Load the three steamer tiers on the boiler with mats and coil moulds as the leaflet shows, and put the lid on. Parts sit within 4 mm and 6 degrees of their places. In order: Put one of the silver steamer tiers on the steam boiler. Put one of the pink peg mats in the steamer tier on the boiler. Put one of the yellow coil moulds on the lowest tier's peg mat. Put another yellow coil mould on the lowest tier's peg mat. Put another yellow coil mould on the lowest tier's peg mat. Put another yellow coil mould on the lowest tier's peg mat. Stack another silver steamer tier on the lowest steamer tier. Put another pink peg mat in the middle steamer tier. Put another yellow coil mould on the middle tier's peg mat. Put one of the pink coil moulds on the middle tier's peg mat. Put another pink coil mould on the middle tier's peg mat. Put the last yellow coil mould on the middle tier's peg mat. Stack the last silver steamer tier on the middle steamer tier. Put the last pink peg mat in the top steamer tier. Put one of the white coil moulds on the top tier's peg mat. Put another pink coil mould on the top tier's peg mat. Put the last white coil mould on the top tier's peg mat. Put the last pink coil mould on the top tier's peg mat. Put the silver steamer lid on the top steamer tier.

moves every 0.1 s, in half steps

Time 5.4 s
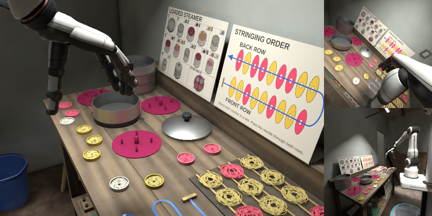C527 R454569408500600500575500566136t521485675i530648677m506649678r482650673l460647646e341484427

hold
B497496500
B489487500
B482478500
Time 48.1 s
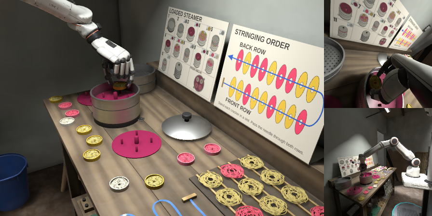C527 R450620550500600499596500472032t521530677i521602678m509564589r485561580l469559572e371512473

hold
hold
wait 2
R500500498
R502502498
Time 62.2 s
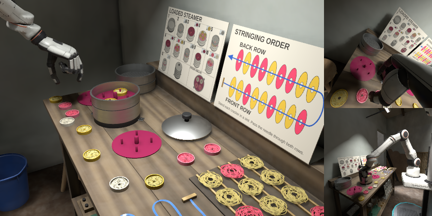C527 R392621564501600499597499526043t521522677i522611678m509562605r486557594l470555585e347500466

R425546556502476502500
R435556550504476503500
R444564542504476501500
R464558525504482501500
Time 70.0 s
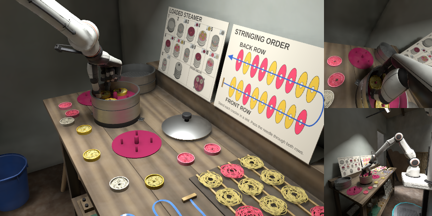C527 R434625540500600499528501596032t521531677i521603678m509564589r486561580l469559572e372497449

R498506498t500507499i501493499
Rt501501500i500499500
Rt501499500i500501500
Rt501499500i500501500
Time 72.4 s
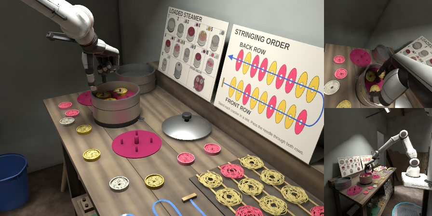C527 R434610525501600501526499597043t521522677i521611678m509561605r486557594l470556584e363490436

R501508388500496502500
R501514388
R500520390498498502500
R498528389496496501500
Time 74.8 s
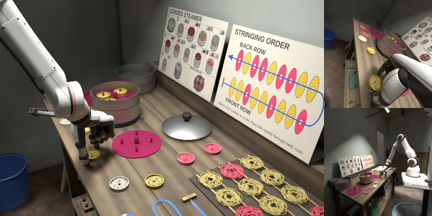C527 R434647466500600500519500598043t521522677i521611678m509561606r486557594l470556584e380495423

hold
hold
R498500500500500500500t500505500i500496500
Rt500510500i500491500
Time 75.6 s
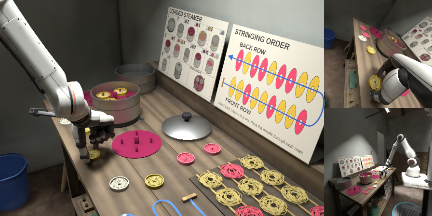C527 R434647466500600500519500598031t521530676i522603678m509561604r486557592l470556583e380495424

Rt501513498i501488498r500500496l501501496
Rm500500495r500500496l501501496
Rt501513498i501488498m500500495r500500496l501501496
Rm500500496r500501496
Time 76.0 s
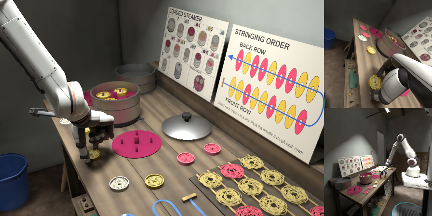C527 R434647466500600500519500598029t521530676i522602678m509561597r486557587l470557578e380495424

Ri501489498m500500496r500501496l500501497
R498498500t502513498m500500496r499501496l500501497
R498482500m500500496r499501496l500501497
R500460500m500501497r499501497l500501497
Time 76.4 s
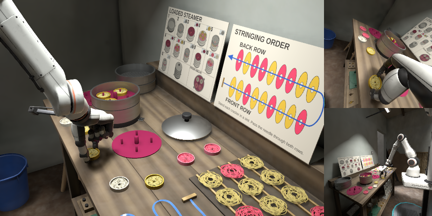C527 R434644466500600500519500598029t522531676i522602678m509561592r486558582l470558574e379494423

R502432509500502500500
R506414520m500502498r500502498l500501499
R514408540500502500500
R521416557500504502500
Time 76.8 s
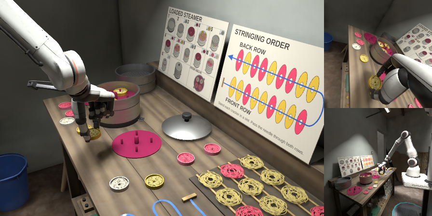C527 R437626473501600500521500598030t522531677i522602678m509563590r486560580l469559572e366489422

R527428575m500501499r499502499
R532442584500502500500
R534456591
R536466595502502500500
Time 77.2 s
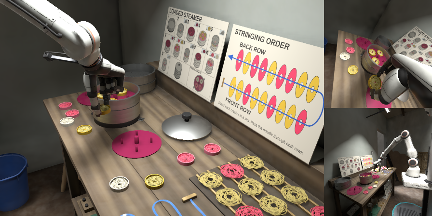C527 R444615492500600499523501597031t522531677i522602678m509564589r485561579l469559572e364488426

R537476599502504500500
R537484599502504498500
R537490599
R539496600503504496500
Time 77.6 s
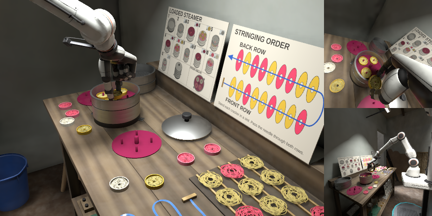C527 R452612514499600498525502597031t522531677i522602678m509564589r485561579l469559572e372493435

R537504597
R534512591504502499500
R526516571504502499500
R517520546
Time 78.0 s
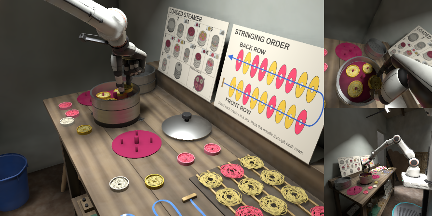C527 R459615532499600498527502596031t522531677i522602678m509564589r485561579l469559572e381500446

R508526520
R503530505503502496500
R500520498
hold
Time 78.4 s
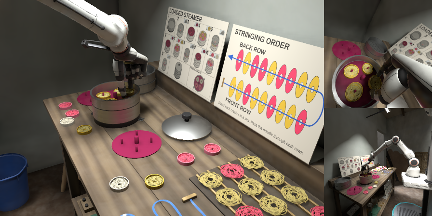C527 R460620534500600499528501596031t522531677i522602678m509564589r485561579l469559572e383503448

R498498498
hold
hold
R500502498
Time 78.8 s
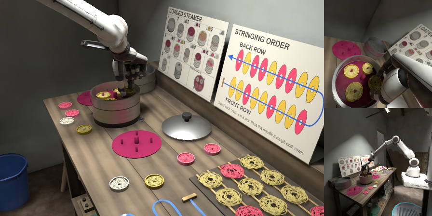C527 R460620534500600500528500596031t522531677i522602678m509564589r485561579l469559572e383503448

R501506496
R499508496
R498508498
R498508500
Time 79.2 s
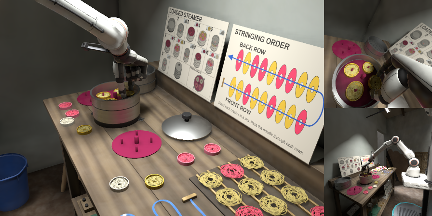C527 R460622533500600500528500596031t522531677i522602678m509564589r485561579l469559572e384503448

R498508500
R498508498
R498508498
R500508498
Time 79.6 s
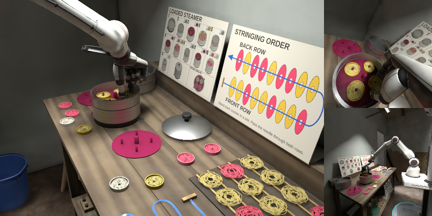C527 R460624533500600500528500596031t522531677i522602678m509564589r485561579l469559572e385504449

R500508498
R498508498
R498506498t502510499i501492499
R498504500t500503500i500497500
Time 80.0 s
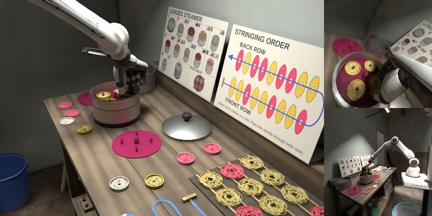C527 R460626533500600499528500596031t522531677i522602678m509564589r485561579l469559572e385505450

Rt500499500i500501500
Rt500499500i500501500
Rt500498500i500502500
Rt500498500i500502500
Rt500495500i500504500m500499503r500499502l500499502
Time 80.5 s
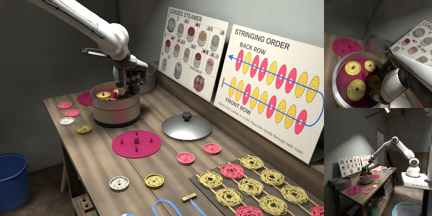C527 R460626533500600500528500596035t522528677i521605678m509564589r485561579l469559572e385505450

Rm500499508r500500505l500500504
Rm500497510r500499506l500499505
Rm500499510r501495506l501497508
Rm500500508r501496506l502496505
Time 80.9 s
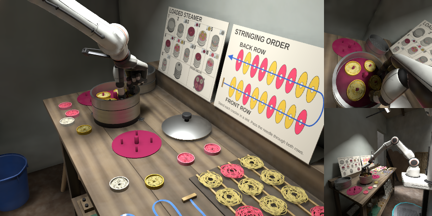C527 R460626533500600500528500596039t522524677i521608678m509561600r486559586l469557579e385505450

Rr500499506l501499503
Rt499500500r500501505l501500503
Rm500500501r500500503
Rr500500502
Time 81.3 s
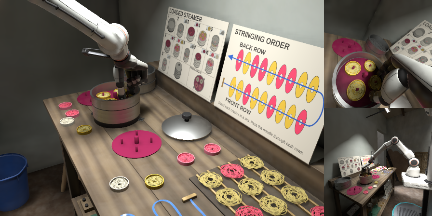C527 R460626533500600500528500596040t521524677i521608678m509562605r486557593l470556584e385505450

R498496498
R498486498
R500472498
R500456498
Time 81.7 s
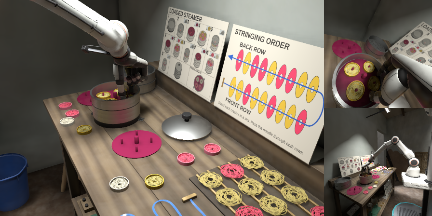C527 R460622533500600500528500596040t521524677i521608678m509562605r486557594l470556584e384504449

R498448498
R498454498
R500466498
R500482500
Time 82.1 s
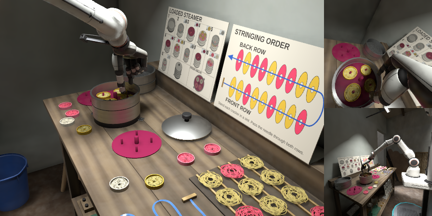C527 R460614533500600500528500596040t521524677i521608678m509562605r486557594l470556584e381501447

hold
R498498498
hold
R498498498
hold
Rt500499500i500503501m500500502
Rt500491501i502512502m499501516
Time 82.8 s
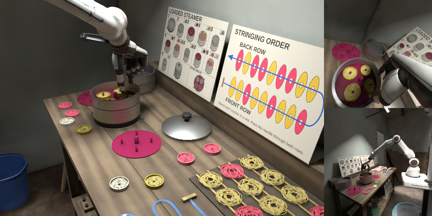C527 R460614533500600500528500596040t521524677i521609678m509562605r486557594l470556584e381501447

Rt500477502i506526502m498513545
Rt500467499i508528499m498553564
Rt501473497i508522497m501582550
Rt500484497i507514497m502559524
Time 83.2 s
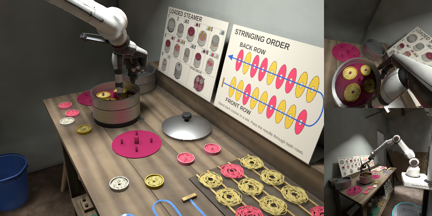C527 R460614533500600500528500596114t521491677i530641679m507613675r486557594l470556584e381501447

Ri504508498m502531502
Rm501513499
hold
hold
